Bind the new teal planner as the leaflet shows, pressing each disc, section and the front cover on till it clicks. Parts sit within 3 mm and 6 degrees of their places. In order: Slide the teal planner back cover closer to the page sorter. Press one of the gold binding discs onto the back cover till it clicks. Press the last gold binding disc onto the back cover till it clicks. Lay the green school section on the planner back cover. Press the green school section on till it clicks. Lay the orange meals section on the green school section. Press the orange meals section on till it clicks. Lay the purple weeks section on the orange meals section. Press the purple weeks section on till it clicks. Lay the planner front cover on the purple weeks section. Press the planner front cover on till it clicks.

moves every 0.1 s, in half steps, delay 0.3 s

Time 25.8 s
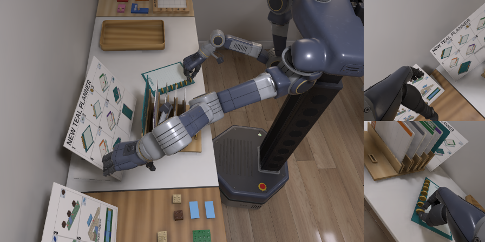C556 R522761494493600497408492462000t515539624i517553626m506545563r490543556l478541551e622732498 L472683336500600500599500487096t515512623i521394624m504394625r487393622l472396602e527677382

R503506499
R503506499
R502508501
R501508503
R503506502
hold
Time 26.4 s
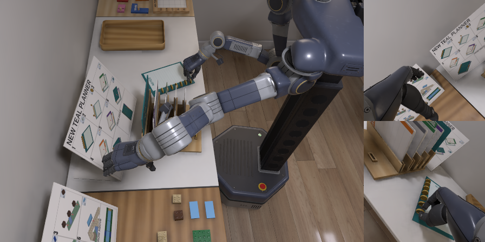C556 R522763494493600497407492463000t515539624i517553626m506545563r490543556l478541551e623732498 L472683336500600500599500487096t515512623i521394624m504394625r487393622l472396602e527677382

hold
R503508502500502500500t502513496i502485494
R505512503t503518493i503480491
hold
R505512503t504518493i504479491
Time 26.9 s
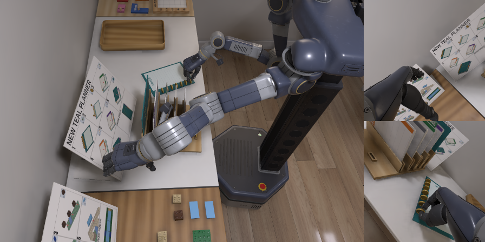C556 R522763494492600497407492463000t515539624i517553626m506545563r490543556l478541551e623732498 L472683336500600500599500487096t515512623i521394624m504394625r487393622l472396602e527677382

hold
hold
R506514501501502498500
R507518500
hold
